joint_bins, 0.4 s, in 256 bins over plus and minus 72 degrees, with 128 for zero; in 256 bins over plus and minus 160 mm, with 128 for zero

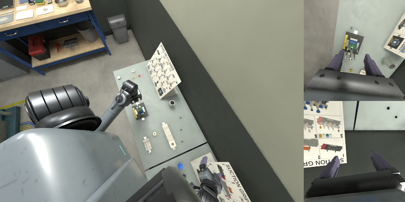R joints -38 11 12 136 -22 -51 27, 362 -301 275, 71 0 -71, 0 100 0, 94. L joints -29 -7 14 135 5 -105 -119, 244 312 230, 0 0 -100, 99 -16 0, 62. Torso joints 661. Base. Head 53 71. Camera 191 42 946, 19 26 -95, 80 -60 0

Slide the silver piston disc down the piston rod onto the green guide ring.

128 128 128 128 128 128 128 255 151 133 149 109 137 122 127 168 128 128 128 128 128 128
